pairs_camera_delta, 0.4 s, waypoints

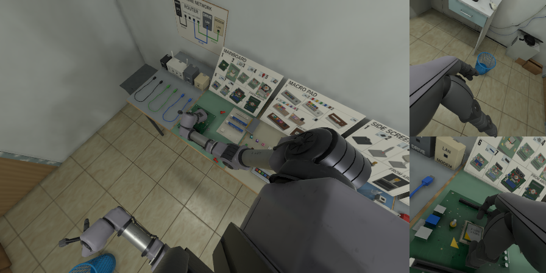R -45 -123 949, -9 25 96, 69 -68 24, 28, tips 16 17 108, 24 76 109, 5 43 74, -11 40 66, -27 38 59. L -513 428 594, -70 -5 71, 2 -100 -5, 96, tips 15 12 123, 26 -105 124, 5 -106 125, -16 -106 122, -40 -102 103. Base. Camera 875, 0 -36 -93

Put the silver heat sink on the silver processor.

R: position x=+0 y=-7 z=-19 grip=+1 thumb thumb_x=+0 thumb_y=+0 thumb_z=+0 index index_x=+0 index_y=+0 index_z=+0 middle middle_x=+0 middle_y=+1 middle_z=-1 ring ring_x=+0 ring_y=+0 ring_z=+0 little little_x=+0 little_y=+0 little_z=-1 | base forward=+0 left=+0 turn_left=+0.0
